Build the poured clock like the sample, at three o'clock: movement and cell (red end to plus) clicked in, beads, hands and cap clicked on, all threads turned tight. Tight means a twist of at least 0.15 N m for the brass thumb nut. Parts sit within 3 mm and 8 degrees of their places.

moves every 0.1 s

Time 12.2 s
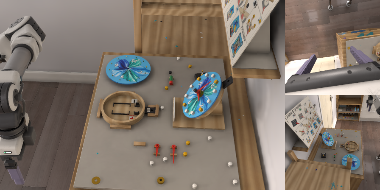C544 R424694389500600501499499600110e413655476

hold
B503502500
B510507500
B520513499
B531520498
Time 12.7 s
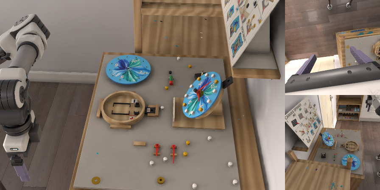C544 R428694392500600501499499600110e417655478

B541527498
B548532498
B554535498
B557537497
B559539497
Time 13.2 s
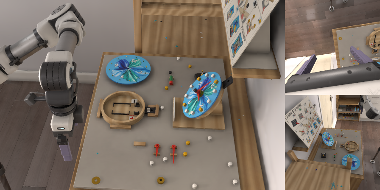C544 R454694408500600501500499600110e441655494

B558538497
B555536498
B550533498
B544529498
B536524498
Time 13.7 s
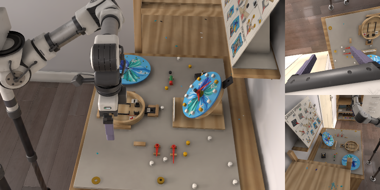C544 R479694425499600501501499600110e468655510

B526518498
B516511499
hold
hold
hold
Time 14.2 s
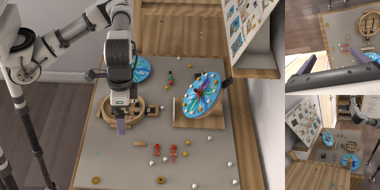C544 R485694428500600501501499600110e476655515

hold
hold
hold
hold
R505499509500496500500
R511500519500491499474
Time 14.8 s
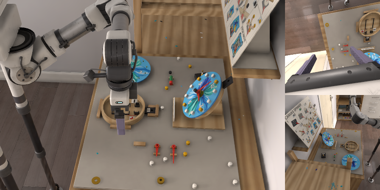C544 R485694429500600501499499600110e476655516

R518505531500484499500
R523512540500480499500
R526517546500477499500
R527519547500477499500
R527520547500477499500
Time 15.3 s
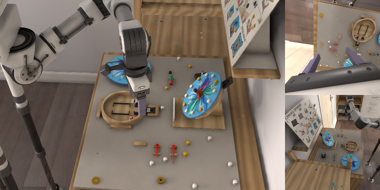C544 R496700449501600501466500594084e469658532

R527520547500477498500
R527520547500476498500
R527520547500476498500
R527520547500477498500
R527520547499477498500
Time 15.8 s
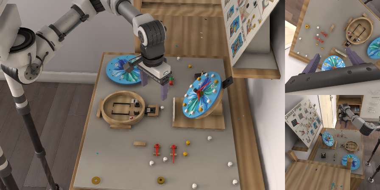C544 R510710472504600501431502572084e459663547

R527519547499477499500
R527519547499477498500
R527520547499477498500
R527520548499476498500
R527520547499476498500
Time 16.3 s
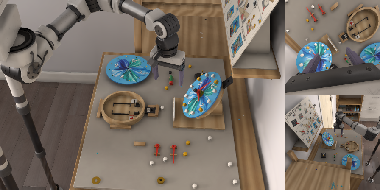C544 R523720496506600501408505538084e452669555

R527520547499477498500
R527520547499477498500
R527519547499477498500
R527520546498477498500
R527520547498476498500
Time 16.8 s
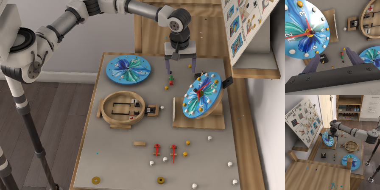C544 R536730520508600501400508498084e450675558

R527520547498475498500
R528520546498472498500
R529520543497466497500
R529520540496460497500
R526517532495456497500
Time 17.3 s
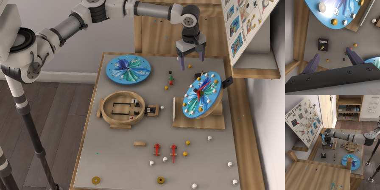C544 R550741543511599501417510446084e455682556

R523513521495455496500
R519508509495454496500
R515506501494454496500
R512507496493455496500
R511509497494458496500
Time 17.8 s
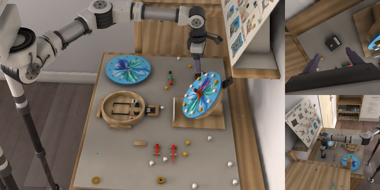C544 R559746549515599502482505402084e460685552

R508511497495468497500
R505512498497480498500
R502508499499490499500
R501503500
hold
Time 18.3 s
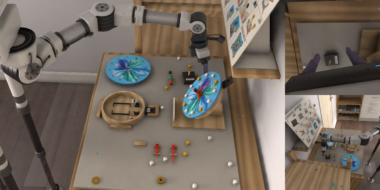C544 R562750548517598503515500401084e462687551

hold
hold
R496495501499501502490
R490491504499501505500
R479493509499501510500
R472499512498502513500
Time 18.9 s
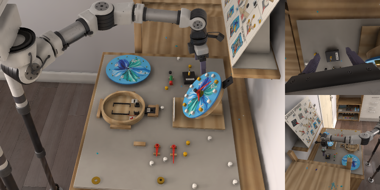C544 R558748549511599502514500401080e461686551

R476506510498502511500
R487509506499501506500
R496507502
hold
R500500499
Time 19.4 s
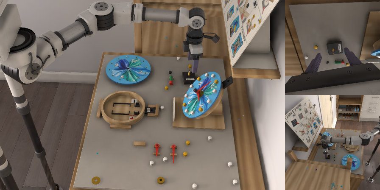C544 R551750552501600500512500401074e461687552

hold
R500500500
hold
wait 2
R500508500500502502500
R500516500501504503500
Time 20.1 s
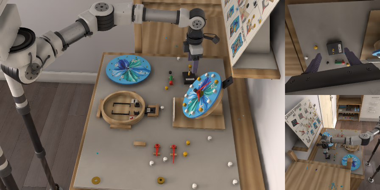C544 R551752552499600500511500401074e461687551

R499525499501505504500
R499528500500504503500
R499525500500503502500
R500518501
R500510500
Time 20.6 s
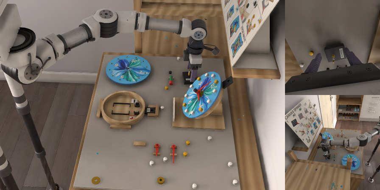C544 R551763552495600501505501400074e464693549

R500506500
R500506500500500500460
R500506501500500500460
R500506501501500500460
hold
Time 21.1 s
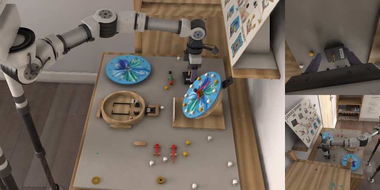C544 R551763552497600499505500400067e464693549

hold
R499505502501499501460
R499506501501499501460
R499506501501499501465
hold
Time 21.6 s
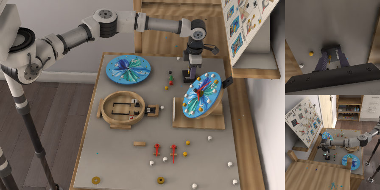C544 R551763552497600500506500400029e464693549

hold
R499506501501500501500
hold
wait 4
R499506502500500501540
R499506502500500501540
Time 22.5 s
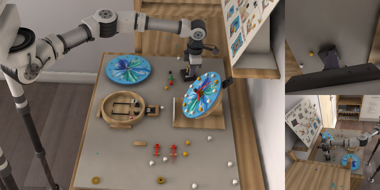C544 R551763552497600500505500400000e464693549

R499506502501500501540
R499506502501500501540
R499506500500500501540
R499506499500500501540
R499506499501500501534
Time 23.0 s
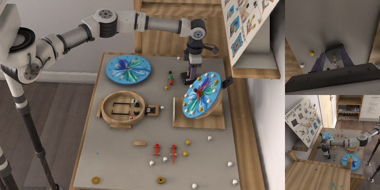C544 R551763553496600500506500400055e464693549

hold
hold
hold
R500502499
R500493499
R500483499
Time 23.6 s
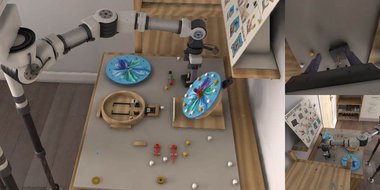C544 R551762552496600500505501400075e464693549

R499472500
R499471500
R500476500
R501485500
hold
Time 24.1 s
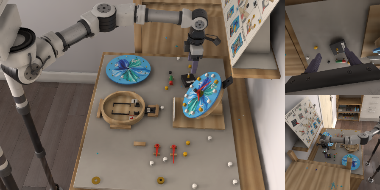C544 R551750552496600501505501400075e463687549

hold
hold
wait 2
R499495498499498499500
R498491496499497499500
R498492493500494497500
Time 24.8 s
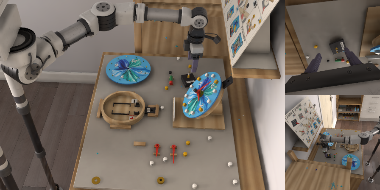C544 R550748552496600500508501400075e462685550

R498499489500492497500
R498507491499493497500
R498511495499496499500
R499508499
R500503500500499500500
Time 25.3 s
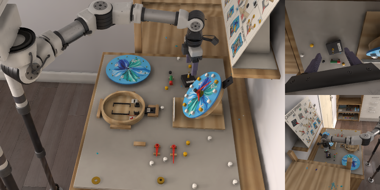C544 R550751548500600500517500401075e460686552

hold
hold
R500500500
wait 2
R500506500500504500500
R500514500500507500500
R500524500500508500500
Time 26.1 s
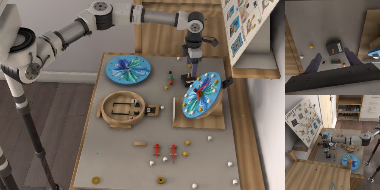C544 R550753548500600500512500401075e460687553

R501529499500507500500
R500527499500505500500
R500520499
R500512500
R500507500
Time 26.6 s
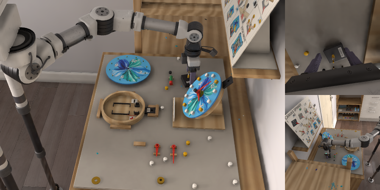C544 R550763548500600499505499400075e460693552

R500507500501500500460
R500507500501500500460
R500507500501500501460
R500507502501500501460
R500507501501500500460
